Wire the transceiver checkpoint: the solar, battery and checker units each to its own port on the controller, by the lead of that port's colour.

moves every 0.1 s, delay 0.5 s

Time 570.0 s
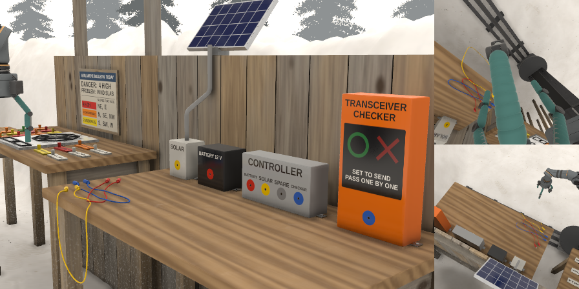C509 R345561612500600501423500436128e308470655

hold
B501500502
B504500507
B508500513
B513500521
B517499528
B522498534
B526498540
B530497546
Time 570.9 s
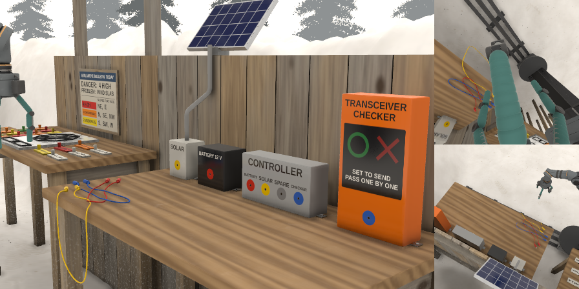C509 R347560613500600500424500435128e309470655

B533495552
B537494558
B540492563
B543488567
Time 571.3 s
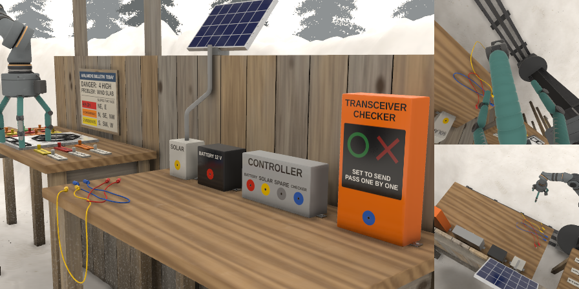C509 R361560617500600500430500428128e318470655

B546485571
B548482575
B549478578
B549475580
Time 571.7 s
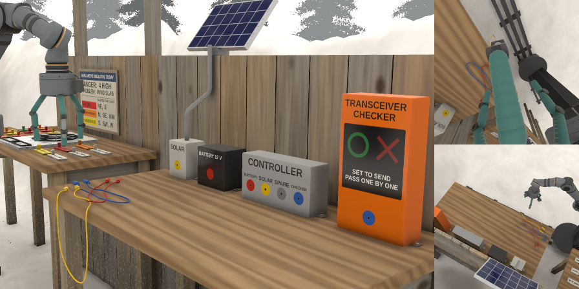C509 R386560627500600500443500418128e336470657

B548472582
B547468584
B545465584
B542463585
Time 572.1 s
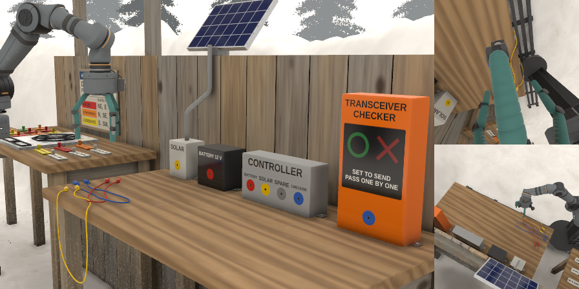C509 R413561642499600500462500408128e357470661

B538462585
B535461584
B531460582
B526460581
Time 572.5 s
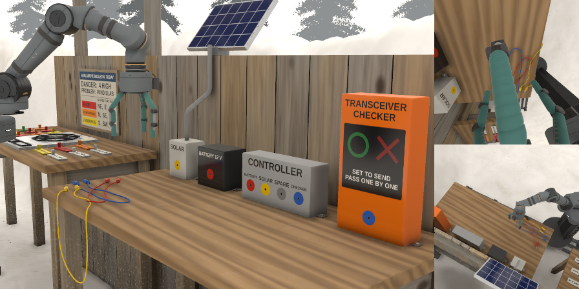C509 R435561661499600500486500401128e377470667

B522462578
B519464575
B515466571
B511469568
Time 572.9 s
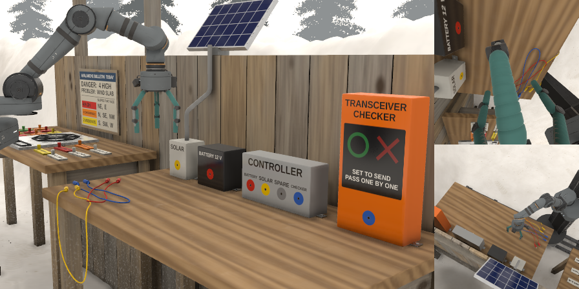C509 R446561683499600500511500401128e390470674

B509472563
B507475558
B504478553
B503481547
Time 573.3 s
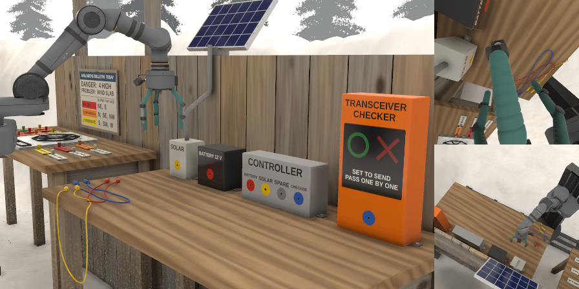C509 R447561701499600500531500405128e394470682

B502484541
B501487534
B501490528
B500492522
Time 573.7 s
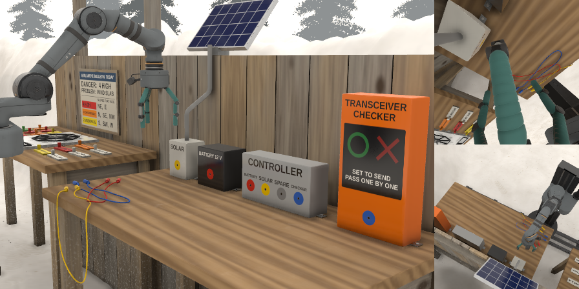C509 R441561717499600500549500413128e392470688

B500495515
B500497508
hold
hold
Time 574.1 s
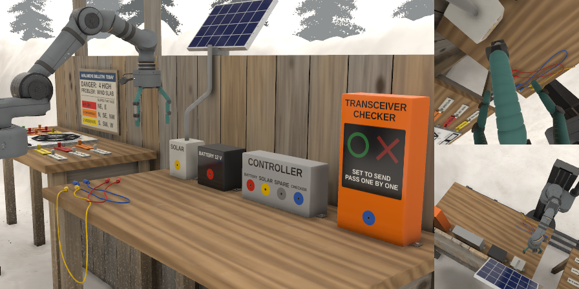C509 R432561728500600499561500420128e388470692

hold
hold
R495501495500500500492
R489503488500500500468
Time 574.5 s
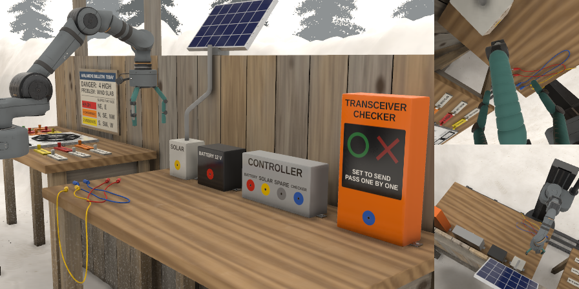C509 R429561731500600500564500423128e386470694

R481507477503501502500
R474510468507502504460
R470513464511503507460
R469515464514503510460
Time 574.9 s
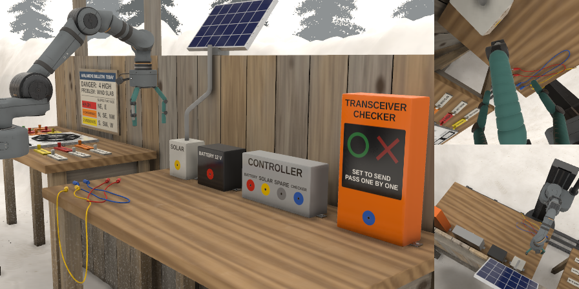C509 R429561731499600500564500423128e386470694

R469517464515504512465
R470517464515504512500
R470518464515504512500
R469520464515504511500
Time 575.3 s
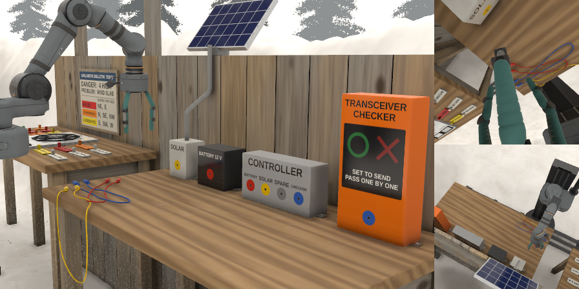C509 R420564720496600507562508422100e381463686

R470521465515504511500e534511468
R472522466515504511500e540521464
R471523468515504511500e544531454
R471524468515504511500e539542443
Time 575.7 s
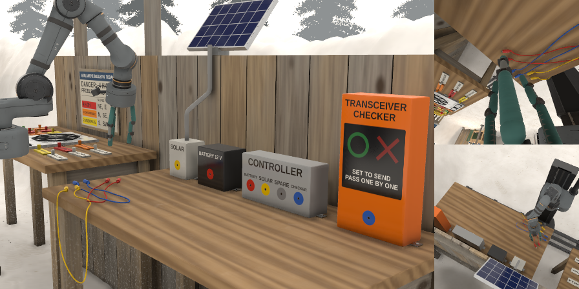C509 R406571705483594530554535423064e381458671

R472527468514503510500
R473530471512502509500
R477531479507501506500
R483530488502500502500
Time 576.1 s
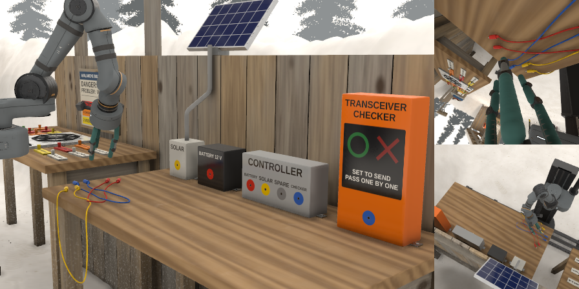C509 R393580690472580553541560431060e394463656

R490523497
R496514502498499500500
R500507502
hold
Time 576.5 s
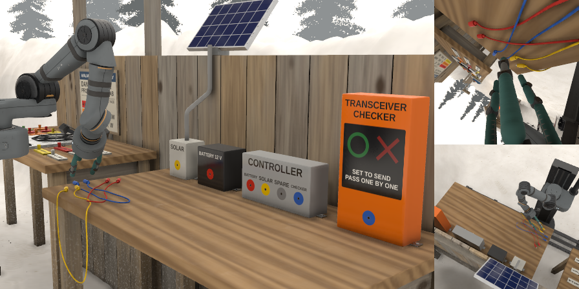C509 R381592678466562571528579445060e410484627

Re484497510
hold
Re484498509
hold
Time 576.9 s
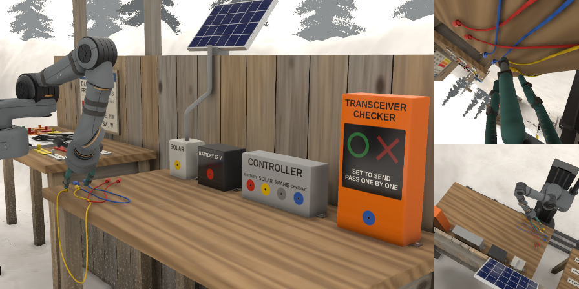C509 R377600678465561571527579445060e413497618

hold
R500501501500500500473
R500502503
R500503504
R501503505
